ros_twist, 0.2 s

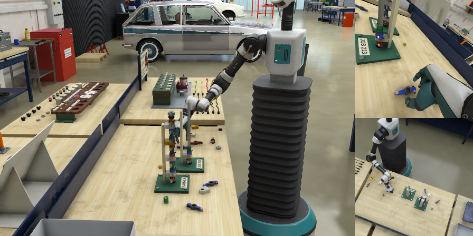R 418 -467 794, 7 14 -99, 88 -48 0, 31, tips 15 15 125, 15 79 126, 7 44 74, -10 40 66, -21 39 60. Base. Camera 2175 322 1587, -86 -40 -32, -42 91 -1

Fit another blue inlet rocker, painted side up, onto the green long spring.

twist: {linear: {x: -0.019, y: -0.006, z: -0.010}, angular: {x: 0.59, y: -0.34, z: -0.03}}
gripper: {position: 0.031}
thumb: {thumb_x: 0.000, thumb_y: 0.000, thumb_z: 0.000}
index: {index_x: 0.000, index_y: 0.000, index_z: 0.000}
middle: {middle_x: 0.000, middle_y: 0.000, middle_z: 0.000}
ring: {ring_x: 0.000, ring_y: 0.000, ring_z: 0.000}
little: {little_x: 0.000, little_y: 0.000, little_z: 0.000}
cmd_vel: {linear: {x: 0.000, y: 0.000}, angular: {z: 0.00}}
